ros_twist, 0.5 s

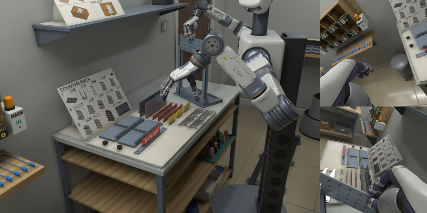R 396 -376 413, -13 25 -96, 74 67 8, 0, tips 14 40 123, 22 53 125, 5 53 124, -10 43 56, -20 38 54. L 363 533 383, 0 0 -100, -100 0 0, 96, tips 15 12 123, 21 -106 124, 4 -106 125, -13 -107 122, -28 -104 102. Base. Camera 252 1544 791, 17 -90 -40, -98 -17 -2

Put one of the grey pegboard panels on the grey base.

right_twist: {linear: {x: 0.001, y: -0.002, z: -0.168}, angular: {x: 0.03, y: 0.01, z: 0.00}}
right_gripper: {position: 0.000}
right_thumb: {thumb_x: 0.000, thumb_y: 0.000, thumb_z: 0.000}
right_index: {index_x: 0.000, index_y: 0.000, index_z: 0.000}
right_middle: {middle_x: 0.000, middle_y: 0.000, middle_z: 0.000}
right_ring: {ring_x: 0.000, ring_y: 0.000, ring_z: 0.000}
right_little: {little_x: 0.000, little_y: 0.000, little_z: 0.000}
left_twist: {linear: {x: 0.000, y: 0.000, z: 0.000}, angular: {x: 0.00, y: 0.00, z: 0.00}}
left_gripper: {position: 0.096}
left_thumb: {thumb_x: 0.000, thumb_y: 0.000, thumb_z: 0.000}
left_index: {index_x: 0.000, index_y: 0.000, index_z: 0.000}
left_middle: {middle_x: 0.000, middle_y: 0.000, middle_z: 0.000}
left_ring: {ring_x: 0.000, ring_y: 0.000, ring_z: 0.000}
left_little: {little_x: 0.000, little_y: 0.000, little_z: 0.000}
cmd_vel: {linear: {x: 0.000, y: 0.000}, angular: {z: 0.000}}
